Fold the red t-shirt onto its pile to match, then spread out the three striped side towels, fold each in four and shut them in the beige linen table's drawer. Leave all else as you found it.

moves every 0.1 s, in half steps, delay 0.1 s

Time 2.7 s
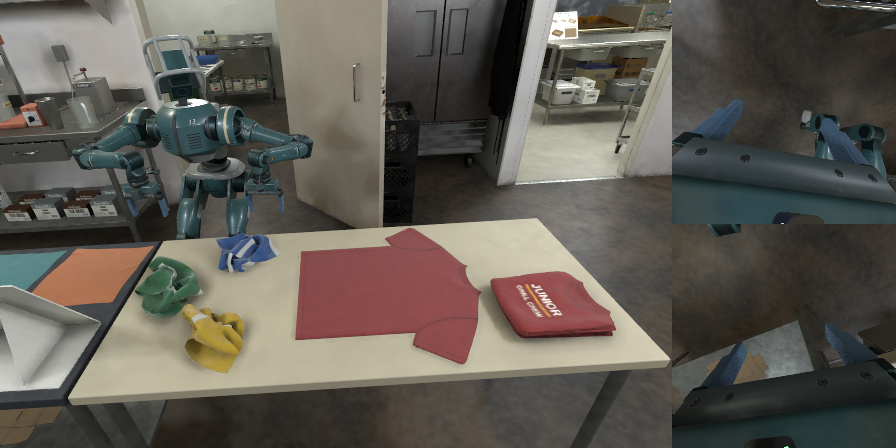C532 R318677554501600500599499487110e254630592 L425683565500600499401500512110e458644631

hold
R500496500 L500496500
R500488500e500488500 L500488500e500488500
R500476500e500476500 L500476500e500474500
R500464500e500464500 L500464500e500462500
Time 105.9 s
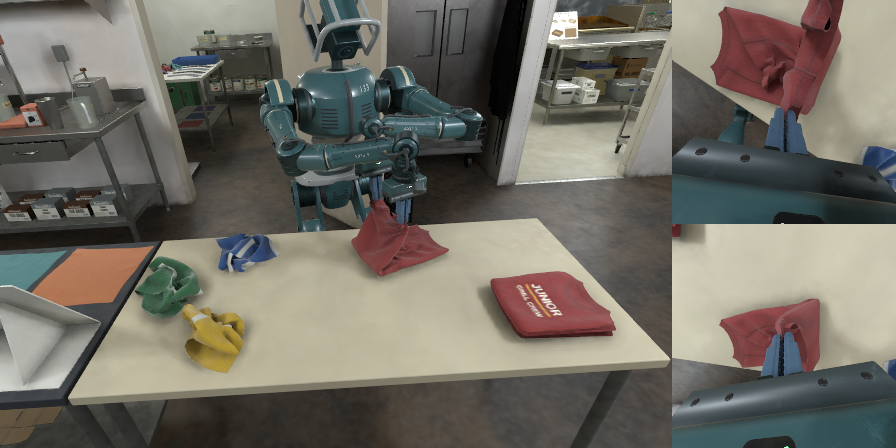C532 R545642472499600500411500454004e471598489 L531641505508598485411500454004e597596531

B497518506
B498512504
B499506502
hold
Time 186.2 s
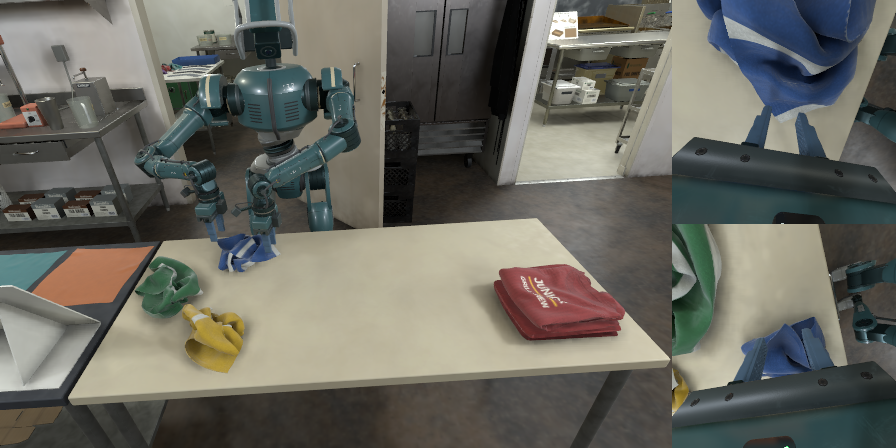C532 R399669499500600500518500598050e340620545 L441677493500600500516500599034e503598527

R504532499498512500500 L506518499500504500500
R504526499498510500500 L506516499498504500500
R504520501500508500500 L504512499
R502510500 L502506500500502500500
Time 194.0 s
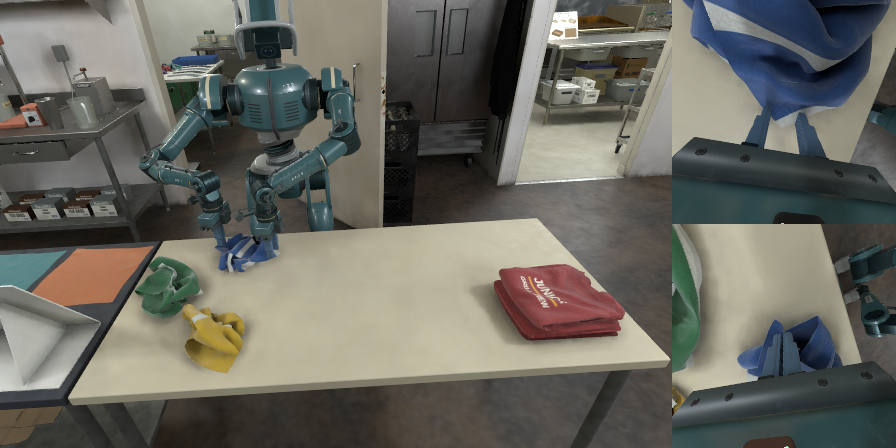C532 R400675498500600500524500597002e342623546 L442681493500600500519500598034e503601527

L500506500
L500508500
hold
L500508500500500500492
hold
L500506500
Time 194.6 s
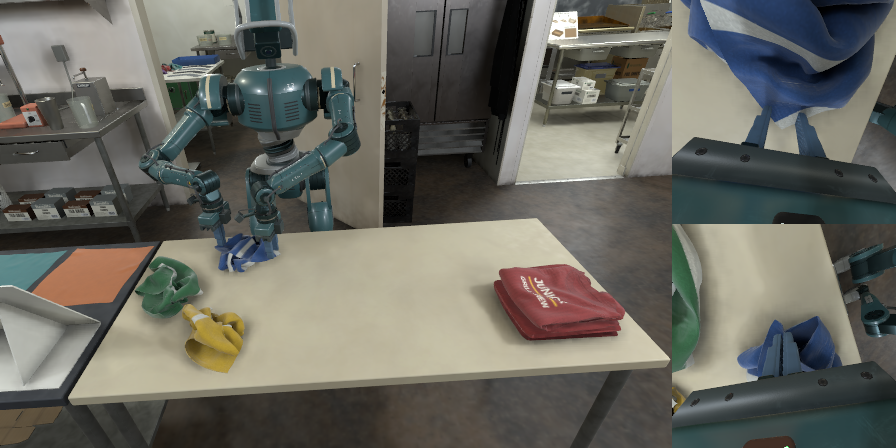C532 R400675498500600500524500597002e342623546 L441682493500600499519500598031e502601527

hold
L502506500500500500497
hold
hold
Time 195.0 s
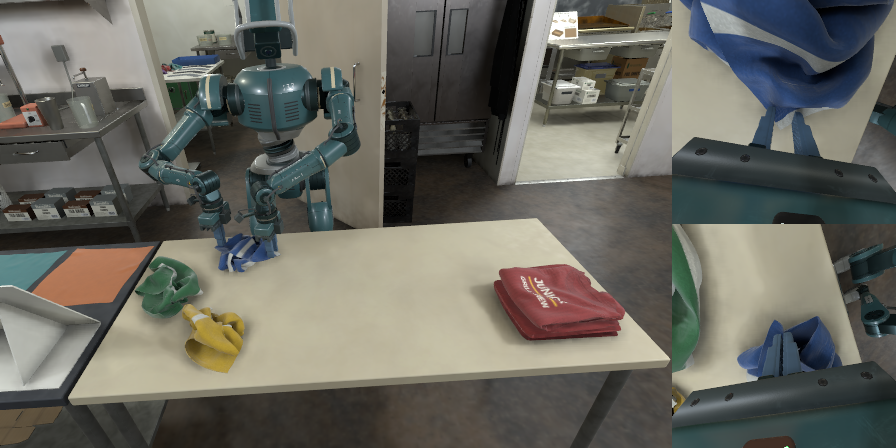C532 R400675498500600500524500597002e342623546 L441682493500600499519501598024e503601527

L502508500
L502508500500500500495
hold
L502506500
hold
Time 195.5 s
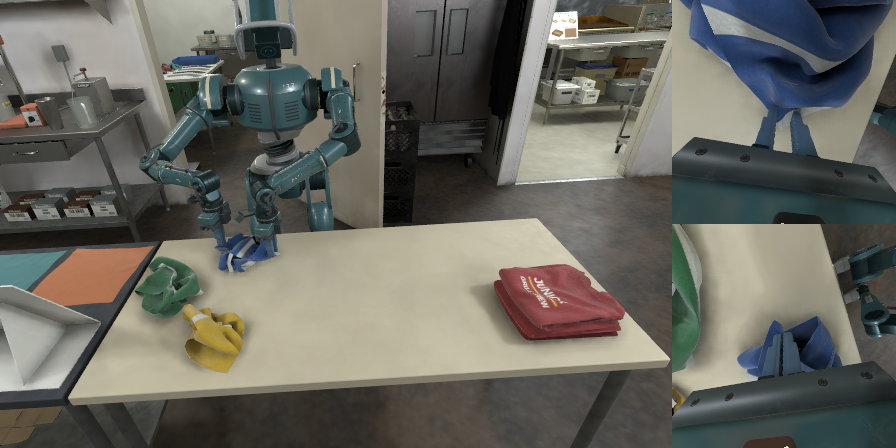C532 R400675498500600500524500597002e342623546 L441682493500600499519501598020e503601527

L502508500500500498495
hold
L502506500
hold
L502508500500498500495
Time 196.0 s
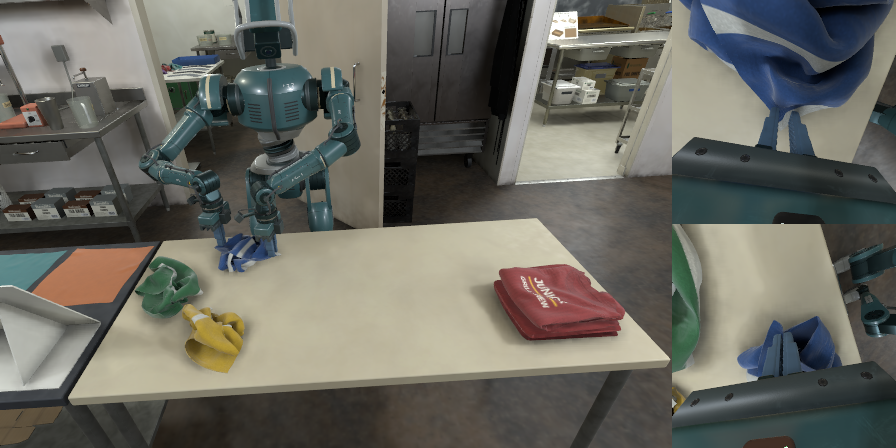C532 R400675498500600500524500597002e342623546 L441682493500600499519501598015e502601527

hold
L502506500
hold
L502508500500500500495
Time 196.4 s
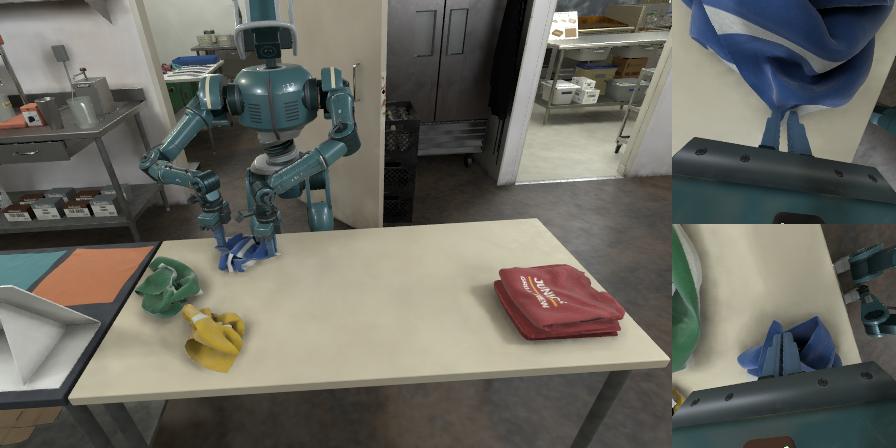C532 R400675498500600500524500597002e342623546 L441682493500600499519501598007e503601527

L502506500500500500495
hold
L502508500502500498495
hold
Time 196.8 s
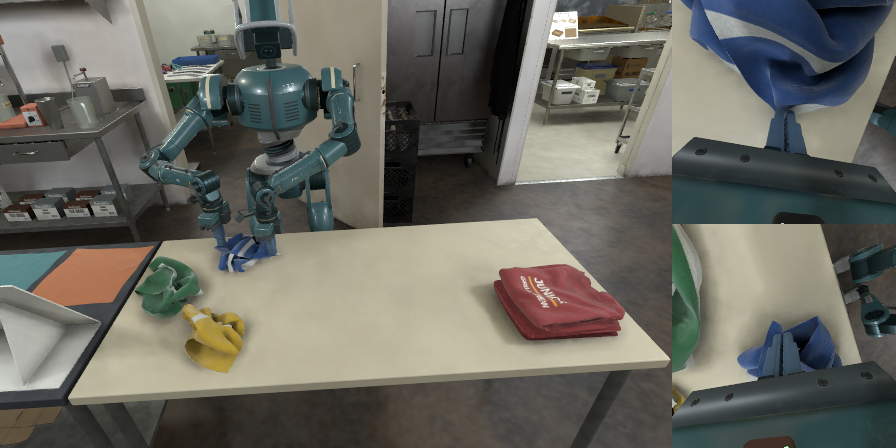C532 R400674498500600500524500597002e342623546 L441682493500600500519500598000e502601527

hold
L502506500500500500500
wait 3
R500496500500498500500 L502502500
R500494500 L502494500
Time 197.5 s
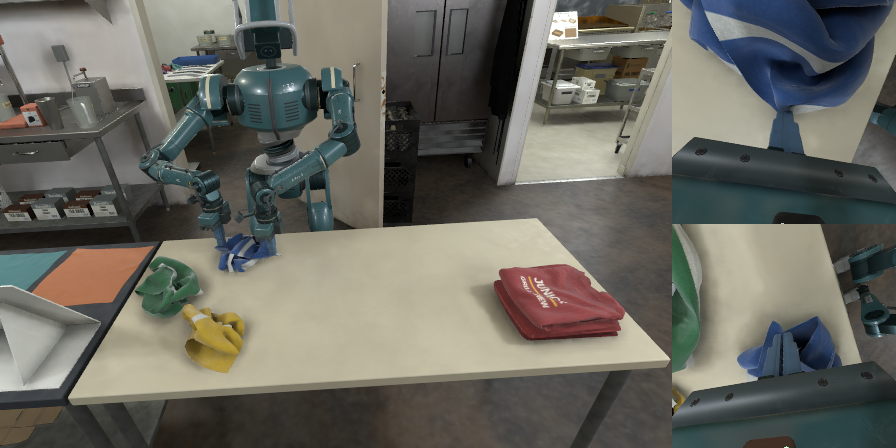C532 R400674498500600500524500597002e342623546 L441682493500600500519500598000e503601527

R498488498500498500500 L502486500
R498486498500498500500 L500476500
R498484500500498500500 L500472500
R498484500500498500500 L500472500
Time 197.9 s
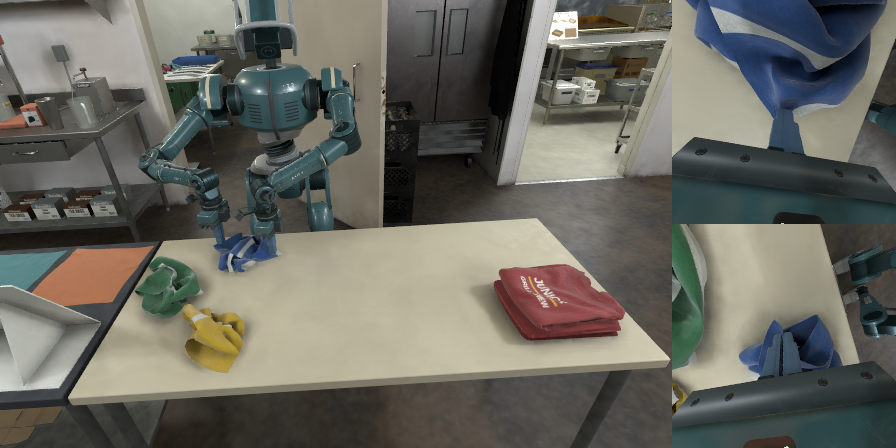C532 R400672498500600500522500597002e341622545 L442677493500600500519500598000e504599527

R498484498500496500500 L500474500
R498486498 L500474500
R498488500 L500480498
R498492500 L500486498
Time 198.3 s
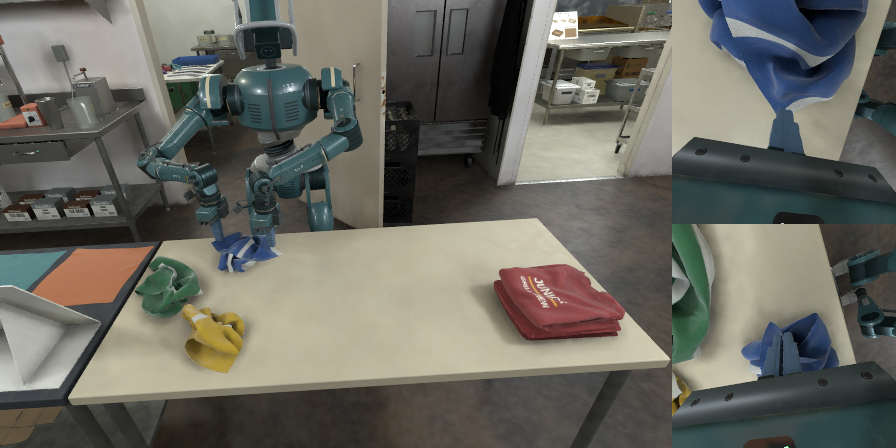C532 R399669498500600500521500598002e341621545 L442672493500600500519500598000e505597527

R500496500
R500498500500498500500
R500500500 L500500500
hold
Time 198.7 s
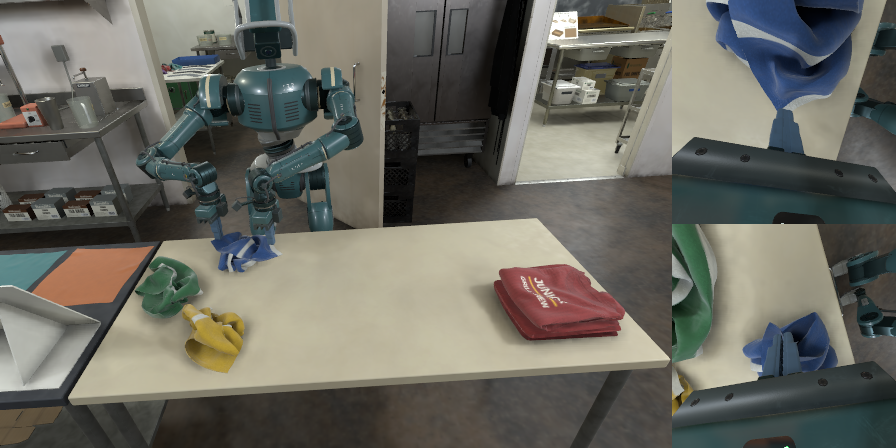C532 R399668498500600500520500598002e341620545 L442671493500600500519500598000e505596527

L500500500500500500510
L500500500500500500508
L500500502500500500521
L498502502500498500500
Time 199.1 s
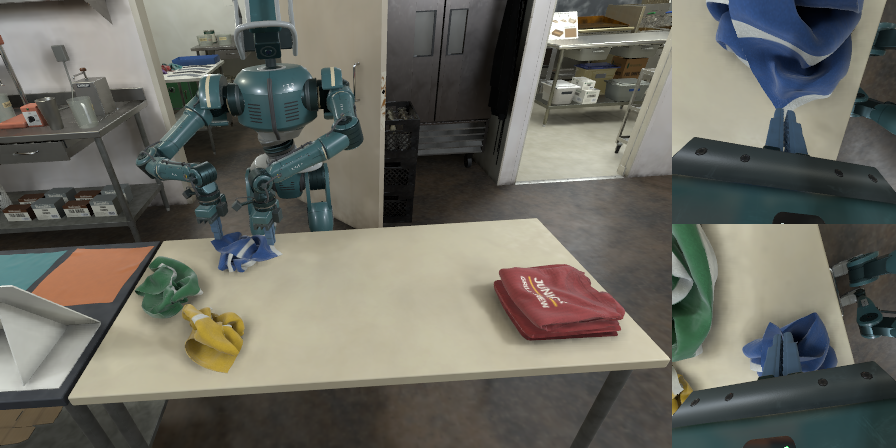C532 R399668498500600500520500598002e341620545 L442671493500600500519500598006e505596527

L498502500500498500527
L496504499500498500500
L498506500500498500523
L498512502500498500500
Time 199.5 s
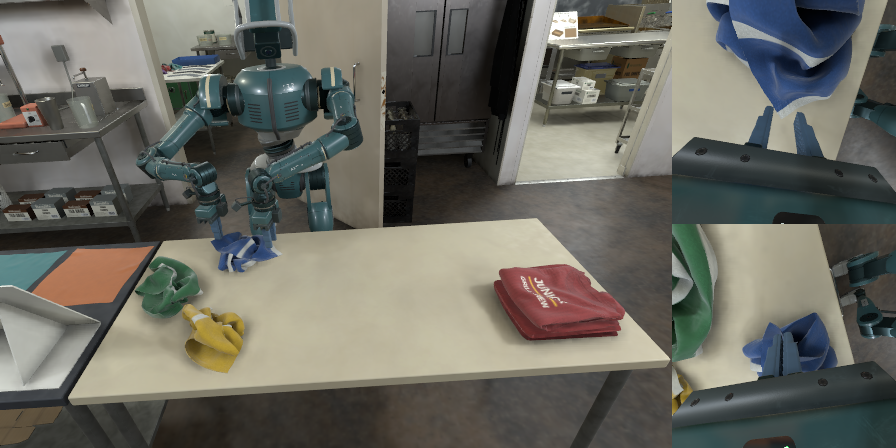C532 R399668498500600500520500598002e341620545 L441672493500600500517500599043e504597527

L498518502500498500507
L498528500500498500500
L498536500
L498532500
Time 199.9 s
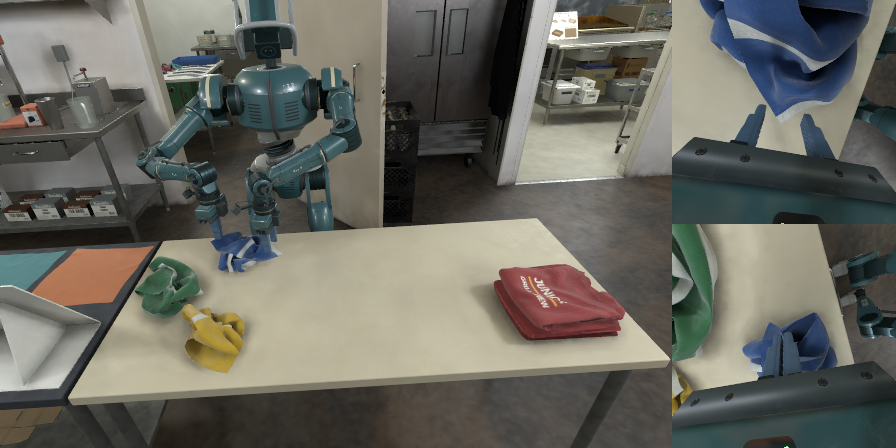C532 R399668498500600500520500598002e341620545 L441677493500600500516500599050e503600527

L500524502
hold
L500504500
hold
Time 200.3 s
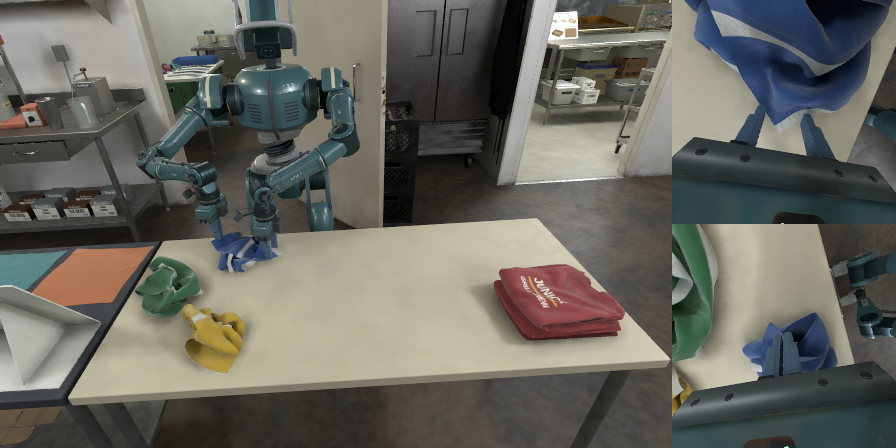C532 R399668498500600500520500598002e341620545 L441681493500600500516500599050e502602527

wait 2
L502504500
L502506500
L500508500
L500508500
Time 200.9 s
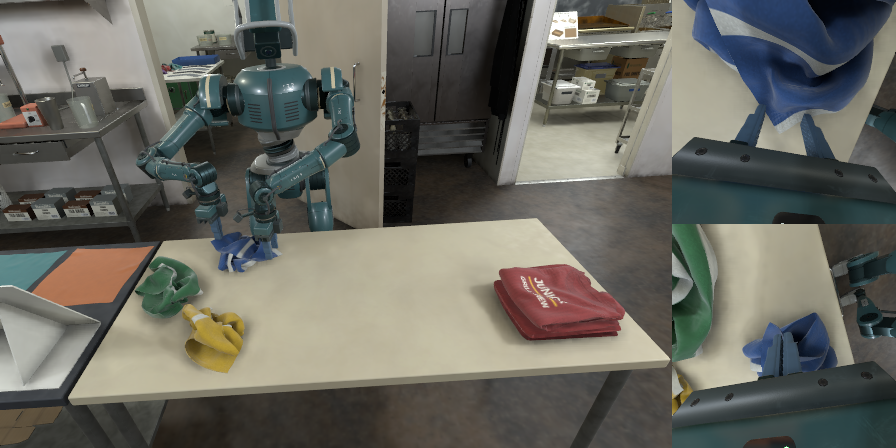C532 R399668498500600500520500598002e341620545 L441682493500600500516500599050e502602528

L500508500
L500510500
hold
L500508500500500500495
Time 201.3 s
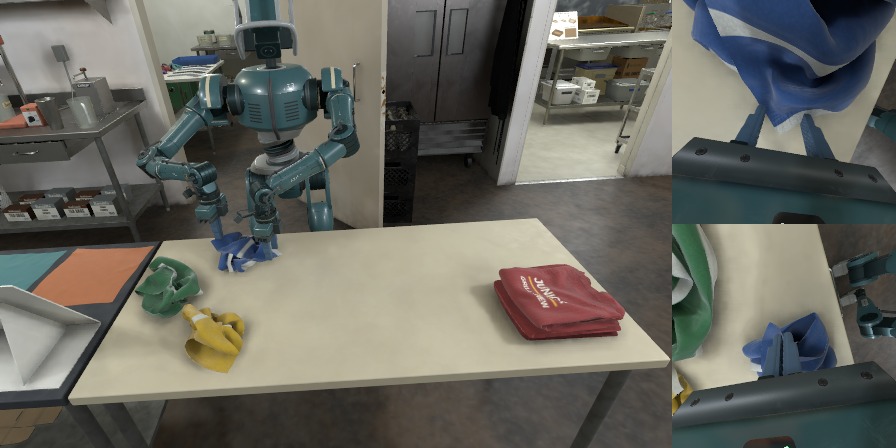C532 R399668498500600500520500598002e341620545 L441682493500600500516500599050e502603528

hold
L502508502500500500490
L502506502
L502506500500500500509
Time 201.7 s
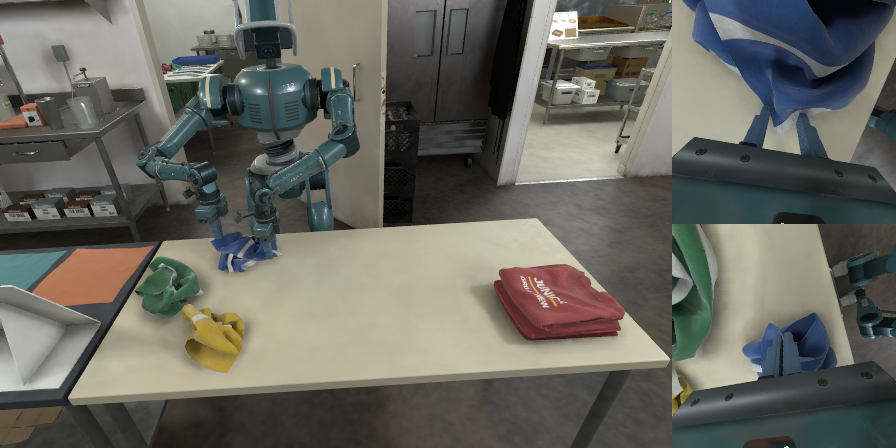C532 R399668498500600500520500598002e341620545 L440682493500600499516501599037e502603528

hold
hold
L502508502
L502508502502500498495
hold
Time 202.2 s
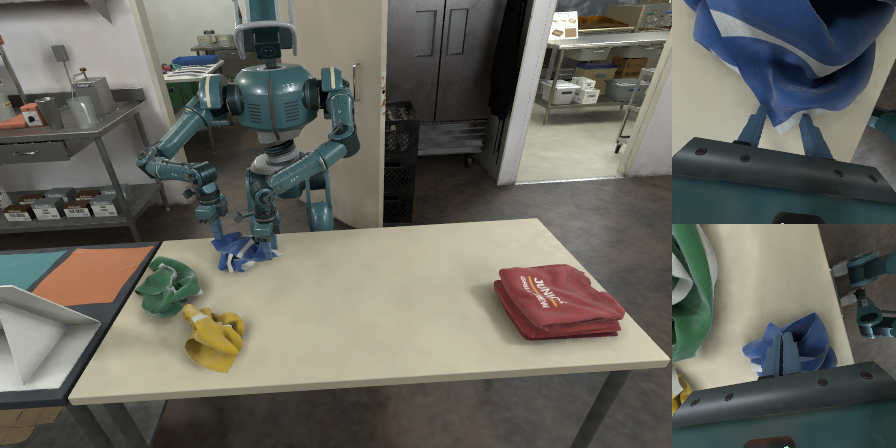C532 R399668498500600500520500598002e341620545 L440682493500600500516500599042e502603528

hold
hold
L502508502500500500497
hold
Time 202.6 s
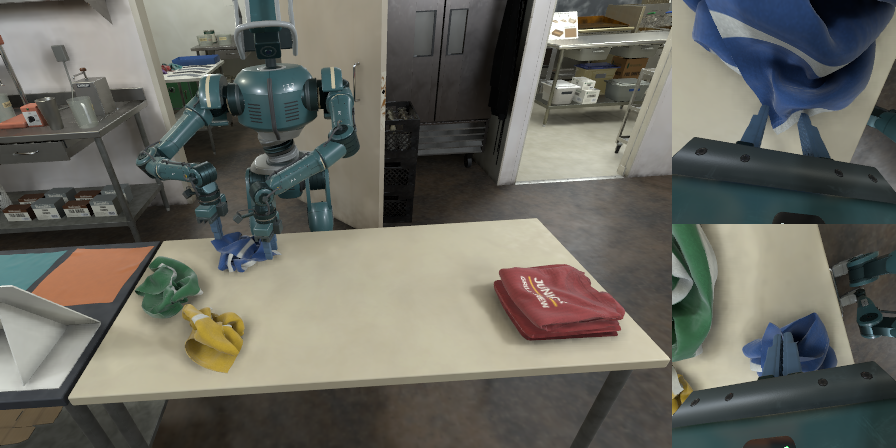C532 R399668498500600500520500598002e341620545 L440682493500600500516500599039e502603528

L502508502500500498496
hold
L502508500500500500496
hold
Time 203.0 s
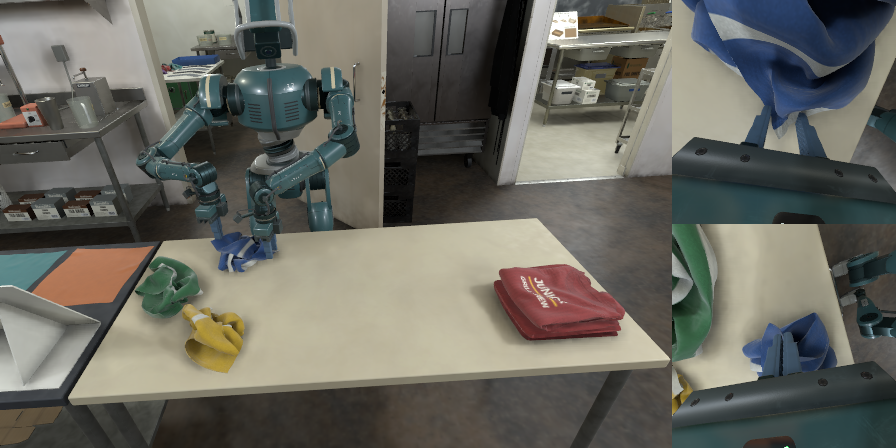C532 R399668498500600500520500598002e341620545 L440682493500600499516501599032e502603528

L502506500502500500496
hold
L502508500500500498496
hold
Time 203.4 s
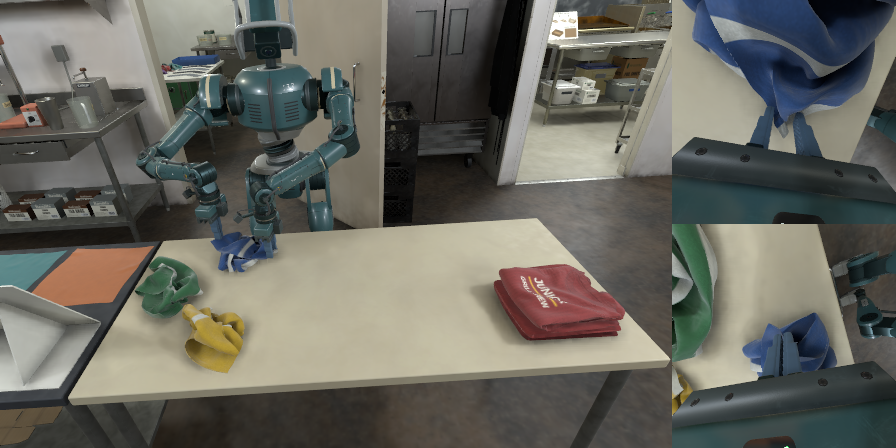C532 R399668498500600500520500598002e341620545 L440682493500600500516500599024e502603528

L502508502500498500496
hold
hold
hold
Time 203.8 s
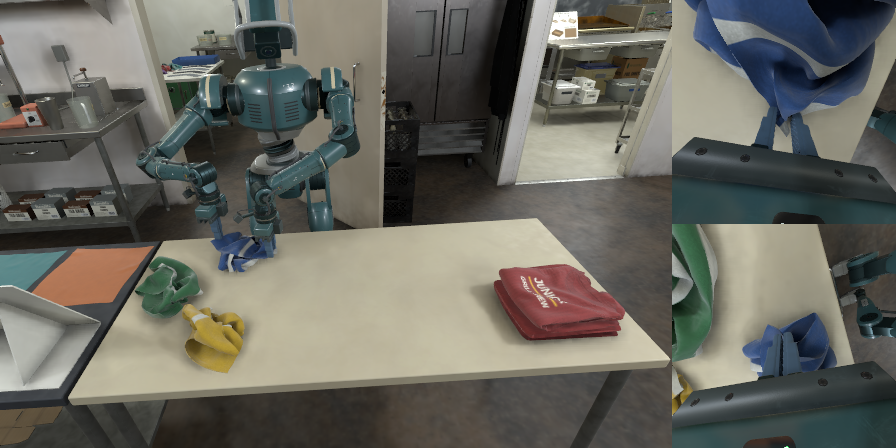C532 R399668498500600500520500598002e341620545 L441682493499600500515501599021e502603528

L502508502500500498497
hold
hold
hold
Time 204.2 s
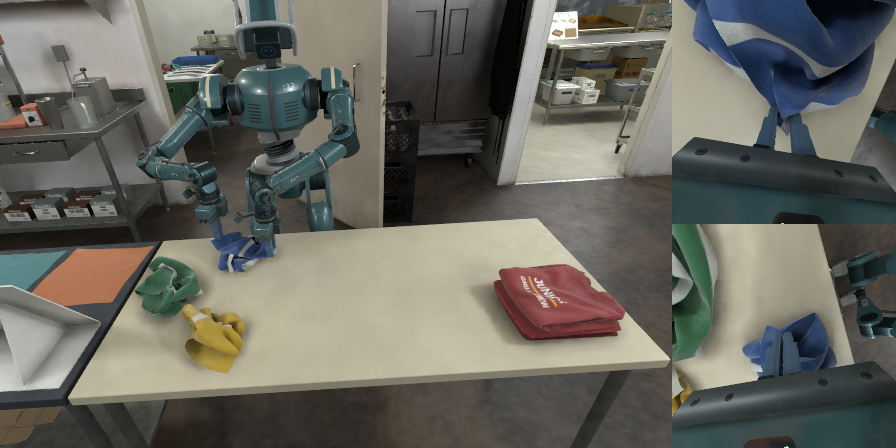C532 R399668498500600500520500598002e341620545 L441682493500600499515501599018e502603528

L502508500502502500495
hold
L502508502500500498500
hold
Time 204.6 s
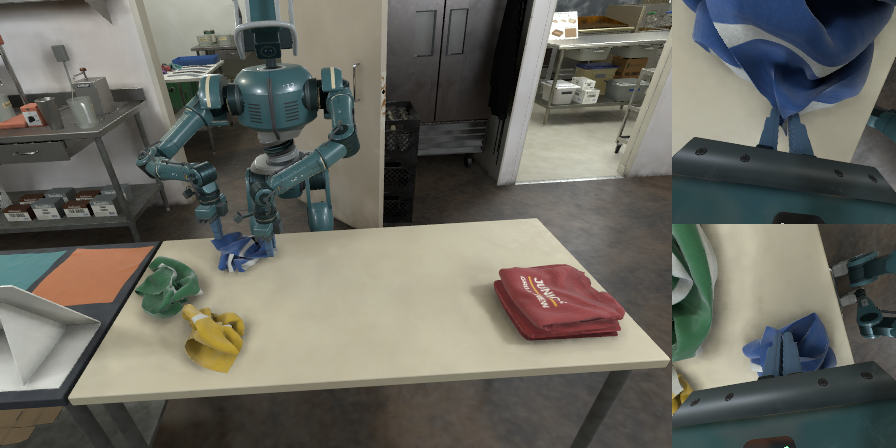C532 R399668498500600500520500598002e341620545 L440682493500600500516500599014e502603528

L502508502500500500497
hold
hold
hold
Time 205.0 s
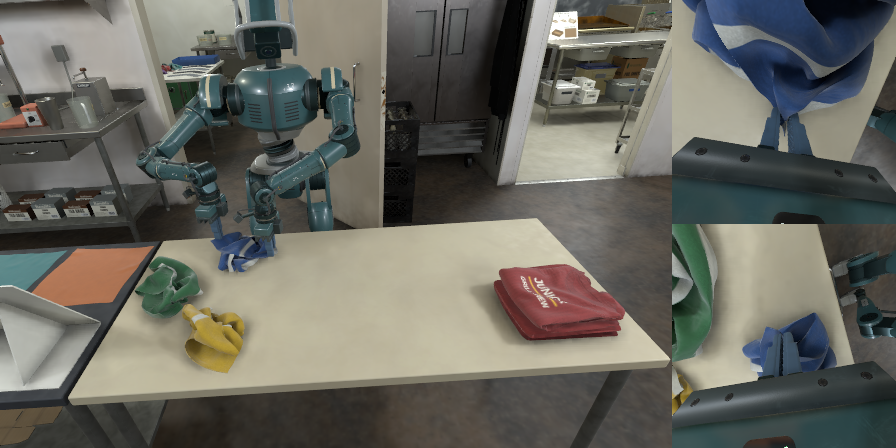C532 R399668498500600500520500598002e341620545 L441682493499600500516501599012e503603528

L502508500500500498494
L502508500500500498494
hold
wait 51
R498494498 L502494500500498500500
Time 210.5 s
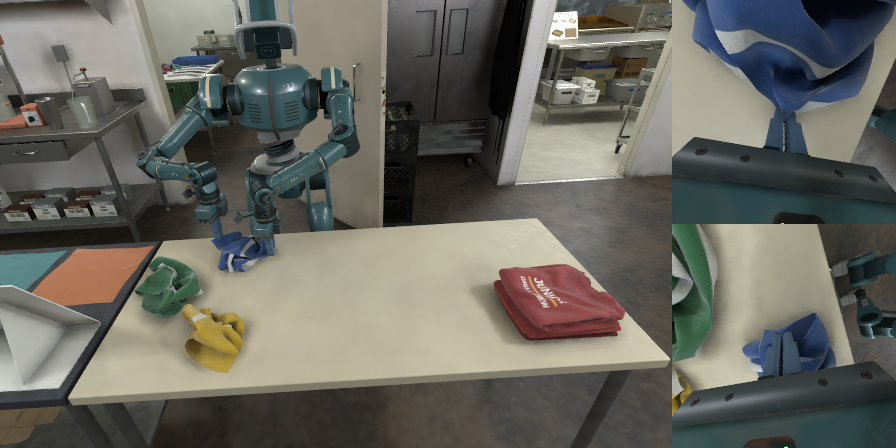C532 R399668498500600500520500598002e341620545 L441682493500600499516501599004e502603528

R498488498498498500500 L504478501500496500500
R496478498498496500500 L506456499498496500500
R494470497496494501500 L508440501496494499500
R494466497496494501500 L510434499496494499500
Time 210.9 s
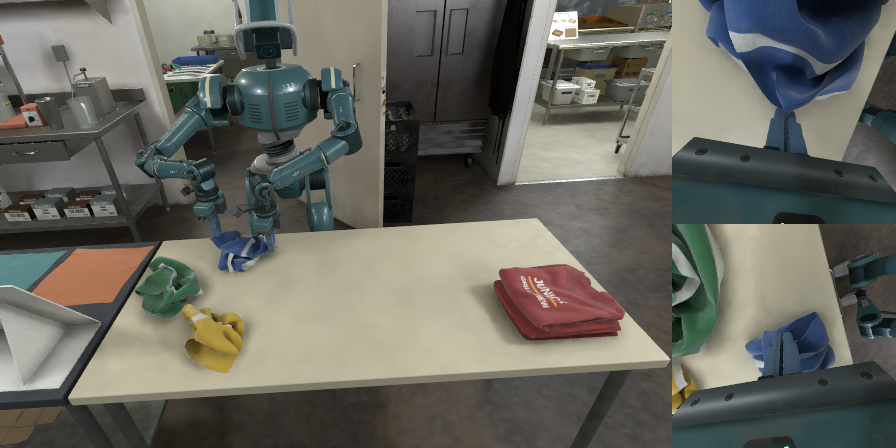C532 R398663497500600498517502598002e340618544 L442673493500600498513502599004e506598527

R497464496494494499500 L510436499496494499500
R501460494494492499500 L510436499494494499500
R501458494494492501500 L512436500492494499500e520460499
R501454494492494501500 L514436500492494501500e526456501
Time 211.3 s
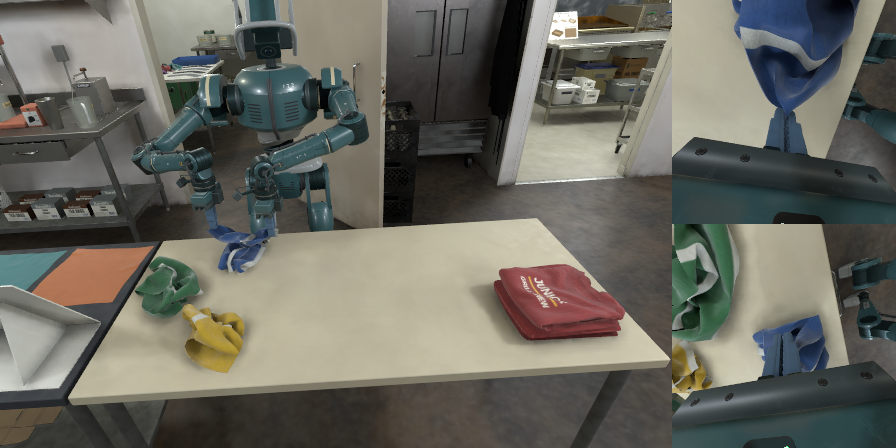C532 R398655496500600493512507599002e339615543 L444660493501600493508507599004e511590527

R501450492490494501500 L514436500492494501500e522458501
R501446492490492501500e495474491 L514436500492494501500
R503446492490492501500e495468489 L514438500490494501500
R503444490490494501500e491456489 L516438498488494500500
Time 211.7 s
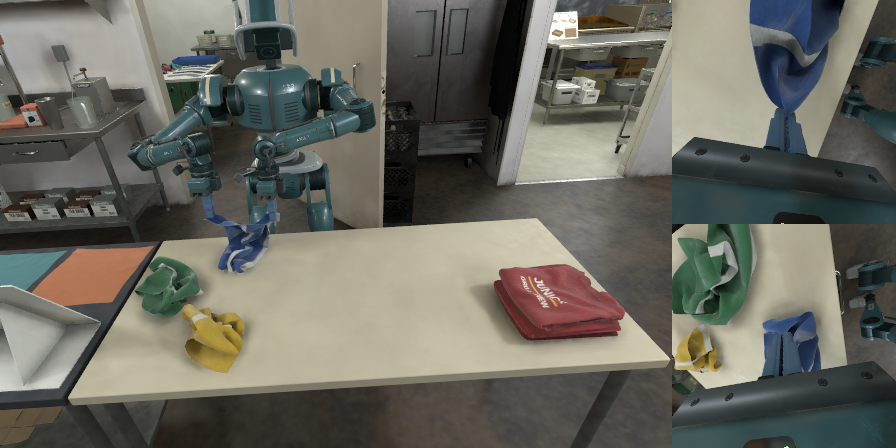C532 R398643494500599486507514599002e338610541 L447646493500599486504514599004e516581528

R503442490488494500500e493458489 L518438498488494498500
R503440488488494500500e495466491 L518436498488494498500
R503442490488494500500e493462493 L518436498488496500500
R505442491486494500500e493454493 L519436496488496500500
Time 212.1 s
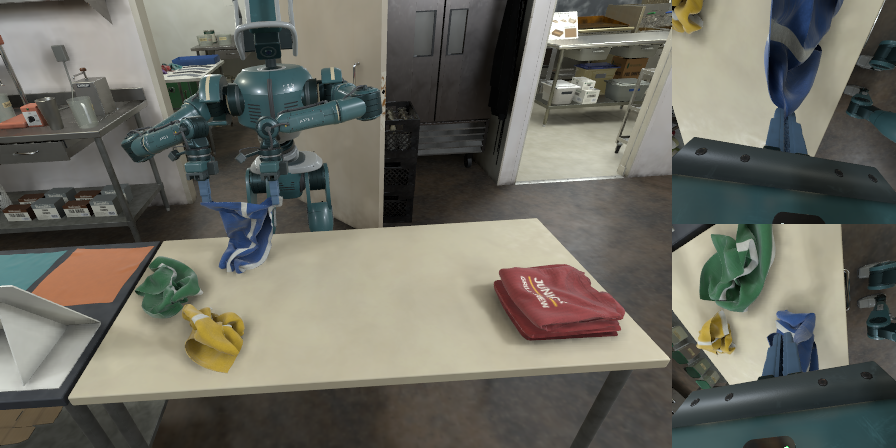C532 R399631492501597477503523597002e336601539 L451632493501597477500523597004e521574530

R507440491486496500500 L519438496486498500500
R509440491486496500500 L521438497486498500500
R513440492484496500500e503466492 L523438497484498500500
R515438492482498502500e499452494 L521436495484498500500
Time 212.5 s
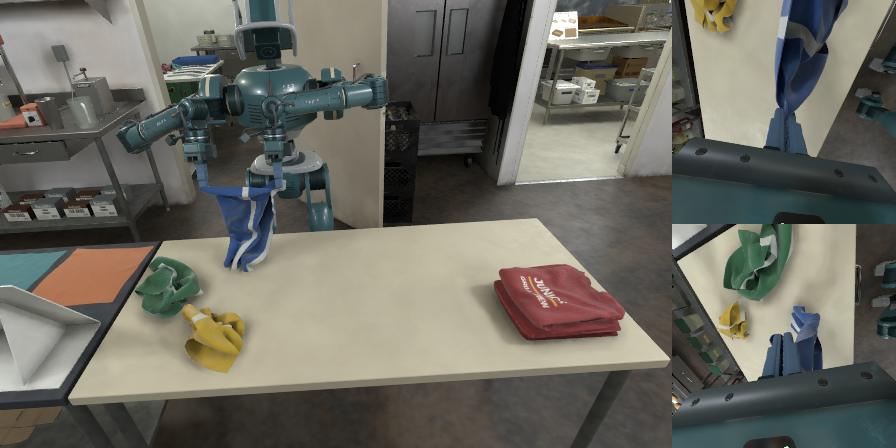C532 R402616490501594465499535594002e336594537 L456617492501594465498535594004e526567533

R517438492482498502500 L521436495482498500500
R519438492482498500500 L523438493482498500500
R521436493482498500500e511462491 L523438491482498500500e513486512
R523436493480498499500e509450493 L523438491482498500500e522474521
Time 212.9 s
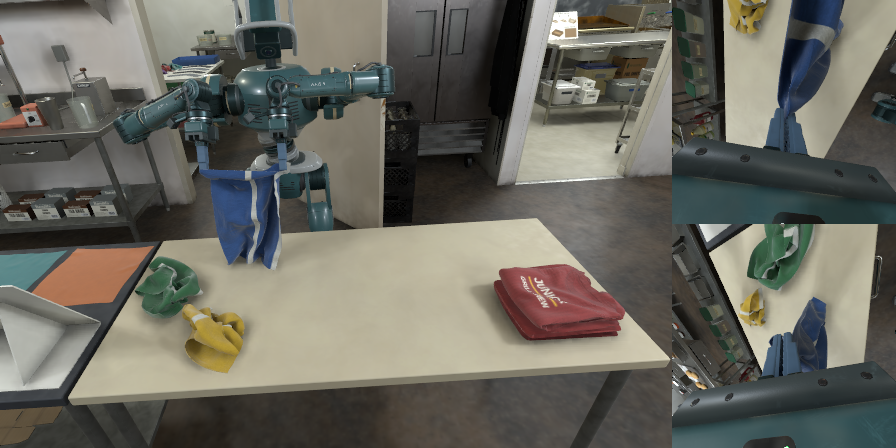C532 R406603488501588452498548588002e338585535 L461603490502588453497547588004e531562536

R523438493480498499500e513456494 L523442493482498500500
R519450494484498500500e513472494 L521452495484500500500
R515464496488500500500 L515466496488500498500
R508482497 L506484497
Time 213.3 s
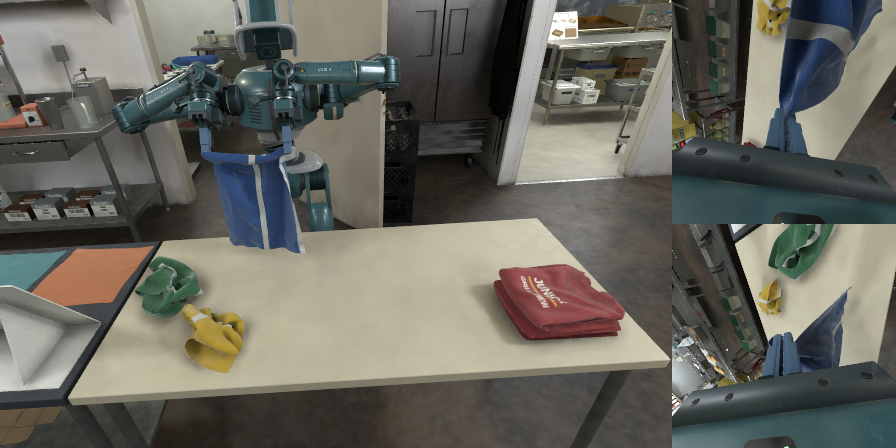C532 R409594487502582443497557582002e341578534 L465594490502583444497556583004e535557541

L502496498498500500500
hold
hold
hold
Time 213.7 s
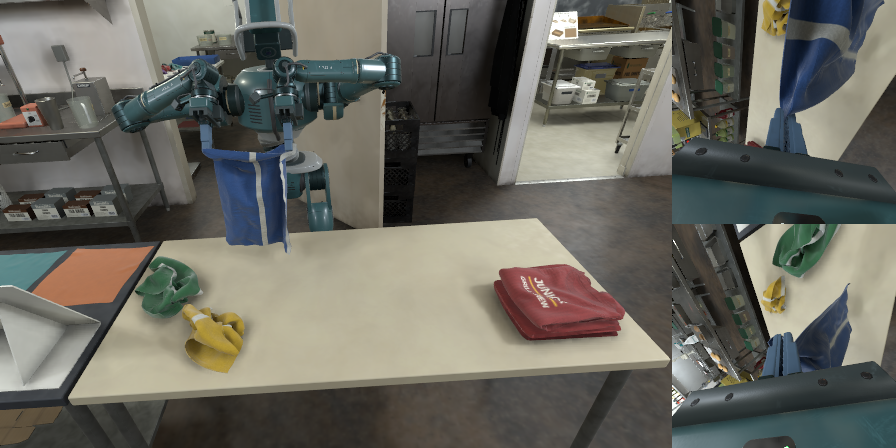C532 R410593487502582443497557582002e341577534 L465594489502582443497557582004e535557541

hold
hold
hold
hold
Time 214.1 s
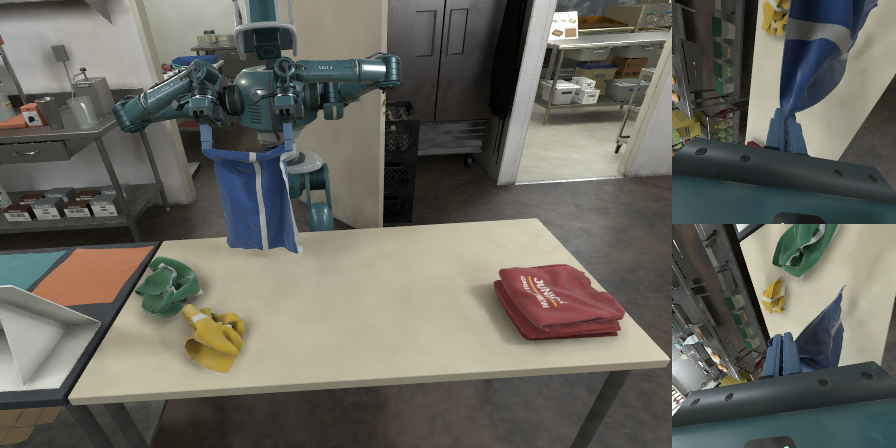C532 R410593487502582443497557582002e341578534 L465594489502582443497557582004e535557541

hold
hold
hold
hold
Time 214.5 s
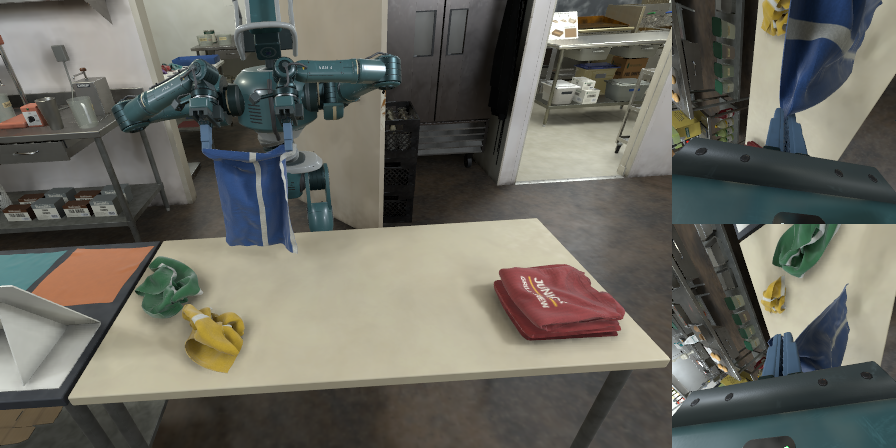C532 R410593487502582443497557582002e341578534 L465594489502582443497557582004e535557541

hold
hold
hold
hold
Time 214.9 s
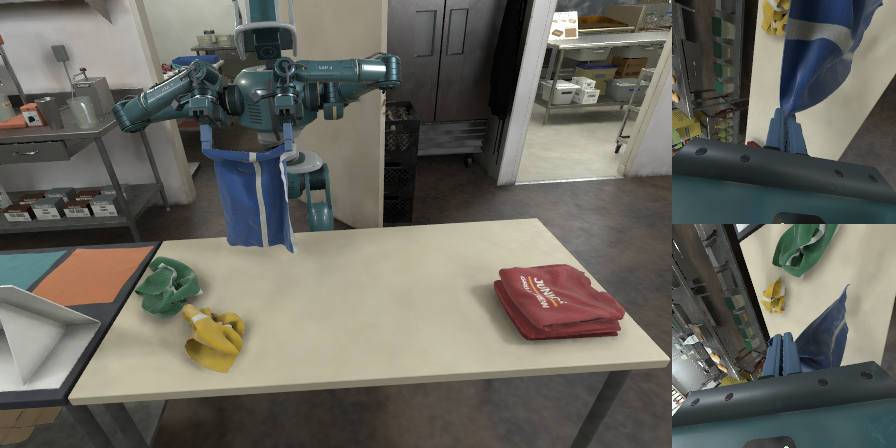C532 R410593487502582443497557582002e341578534 L465594489502582443497557582004e535557541

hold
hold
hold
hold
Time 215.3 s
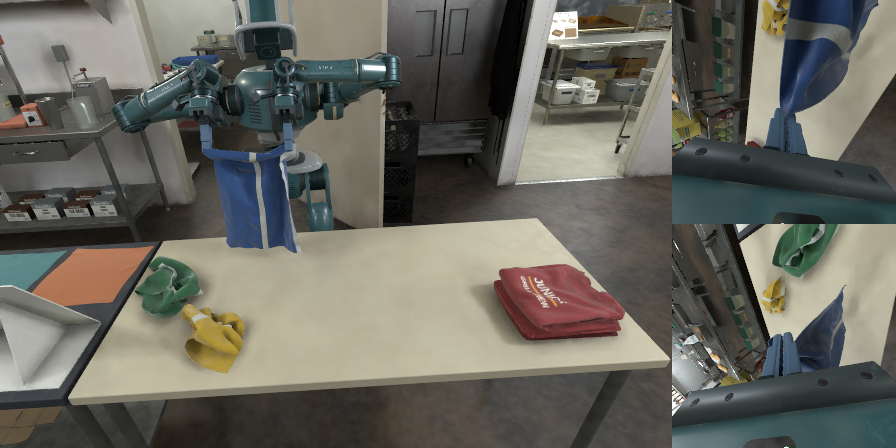C532 R410593487502582443497557582002e341578534 L465594489502582443497557582004e535557541

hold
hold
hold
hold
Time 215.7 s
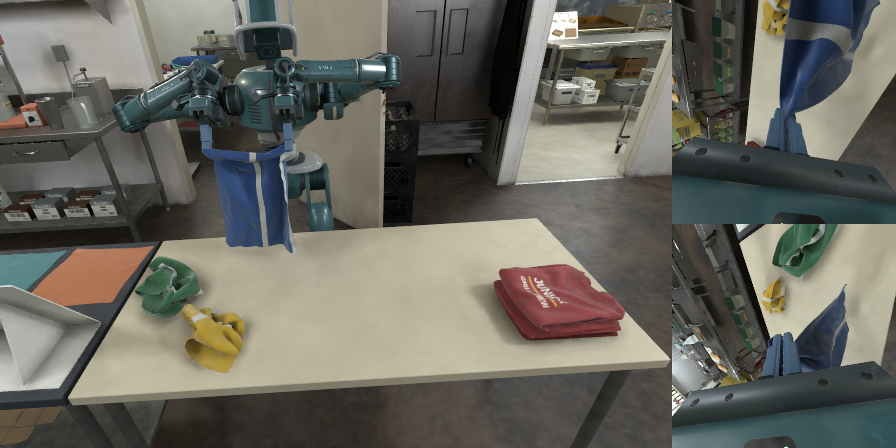C532 R410593487502582443497557582002e341578534 L465594489502582443497557582004e535557541

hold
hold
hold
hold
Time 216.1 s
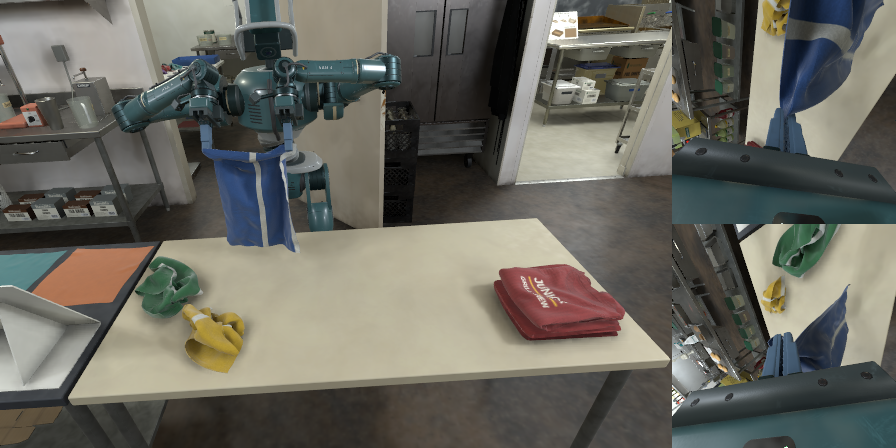C532 R410593487502582443497557582002e341578534 L465594489502582443497557582004e535557541

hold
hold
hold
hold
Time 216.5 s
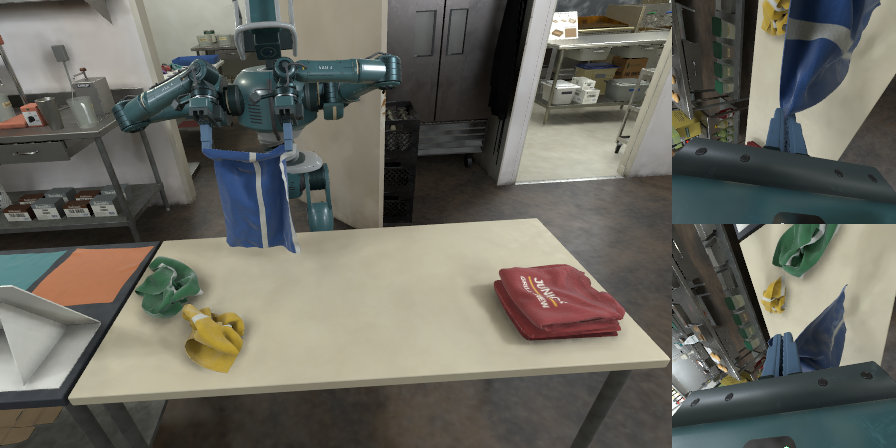C532 R410593487502582443497557582002e341578534 L465594489502582443497557582004e535557541

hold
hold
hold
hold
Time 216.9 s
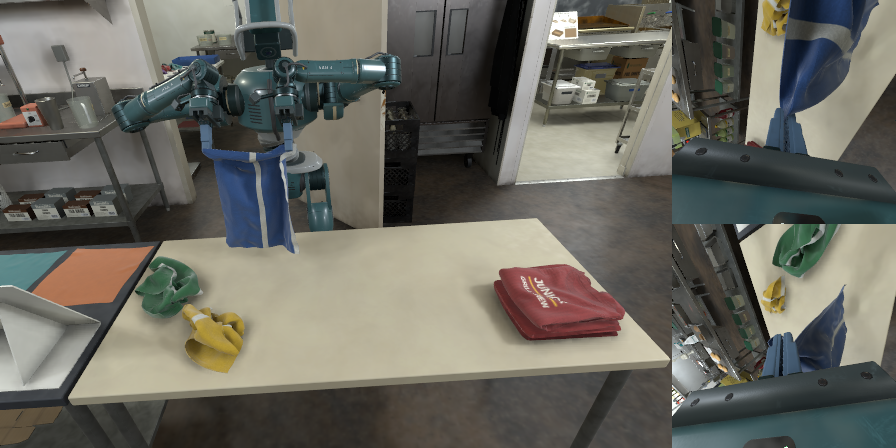C532 R410593487502582443497557582002e341578534 L465594489502582443497557582004e535557541

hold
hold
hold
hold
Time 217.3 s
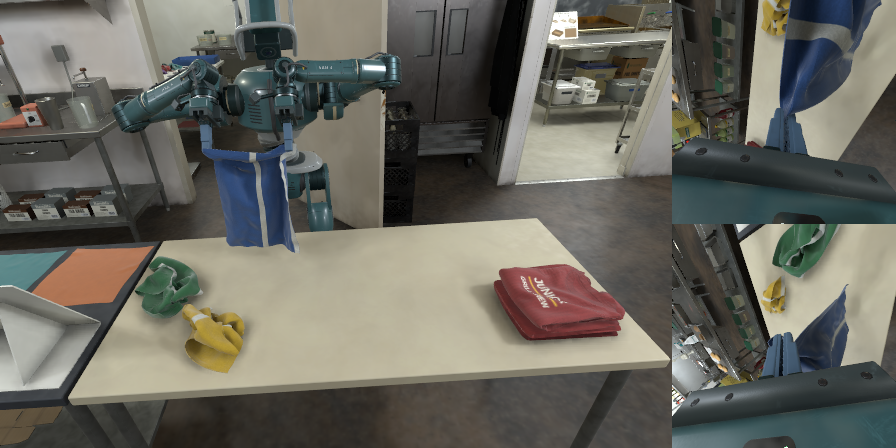C532 R410593487502582443497557582002e341578534 L465594489502582443497557582004e535557541

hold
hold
B500502500
B501505500
B502508500
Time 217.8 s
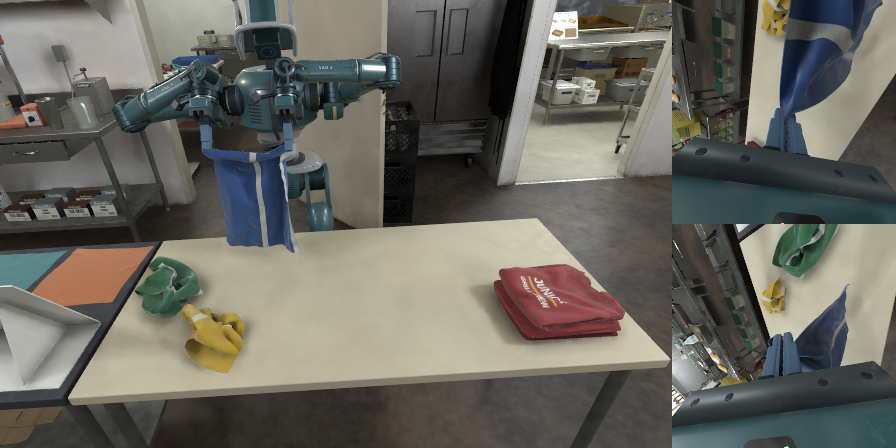C532 R410593487502582443497557582002e342578534 L465594489502582443497557582004e536557541

B502510500
B503513500
B503517500
B504520500
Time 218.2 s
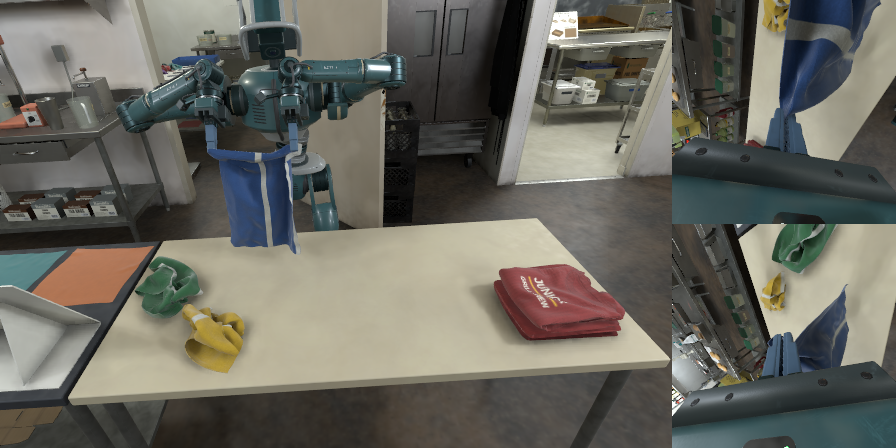C532 R416593486502582443498557582002e348578533 L471594488502582443497557582004e541557540

B504522500
B505524500
B506526500
B506529500
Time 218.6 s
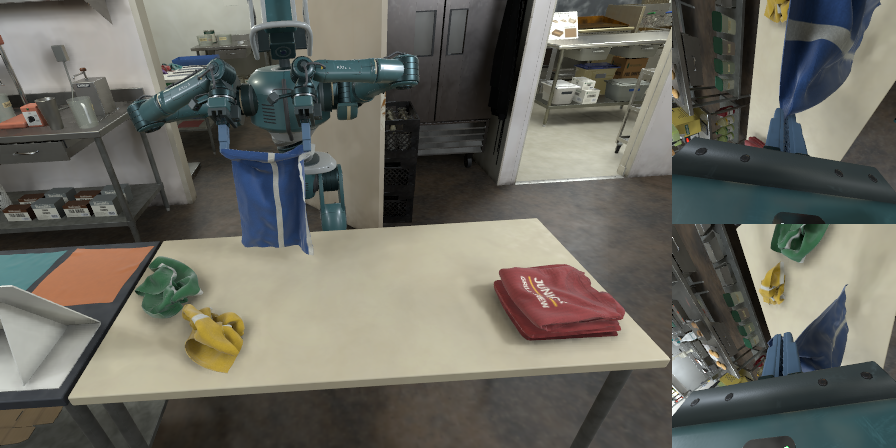C532 R425593485502582443497557582002e358578531 L480594487502582443497557582004e552557538

B506531500
B507533500
B507534500
B507536499
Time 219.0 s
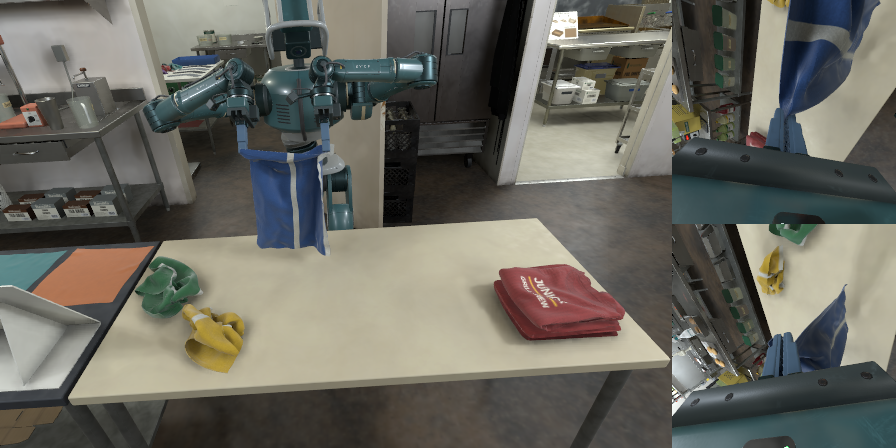C532 R439593482502582443497557582002e372578529 L494594485502582443497557582004e566557536

B507537499
B508538500
B508539500
B508540500
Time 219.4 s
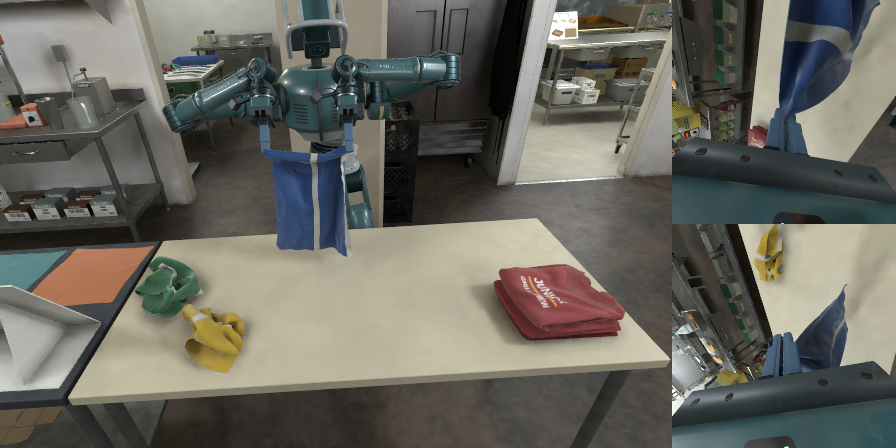C532 R457593479502582443498557582002e389578526 L512594481502582443497557582004e582557533

B508540500
B508540500
B508540500
B508540500
